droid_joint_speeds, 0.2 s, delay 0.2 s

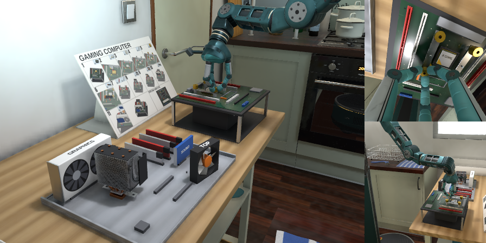R joints 47 37 54 39 -94 88, 462 -308 143, -2 1 -100, -68 -74 1, 11, tips 0 -16 152, 11 6 152, -11 6 152. Torso joints 824. Base. Camera 583 759 488, 0 -91 -41, -100 1 0

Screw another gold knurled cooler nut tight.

[-0.20, -0.38, 0.64, -0.93, 0.93, 2.09, 1.00, 0.000, 0.000, 0.000, 0.000, 0.000, 0.000, 0.000, 0.000, 0.000, 0.000, 0.000, 0.000, 0.00]
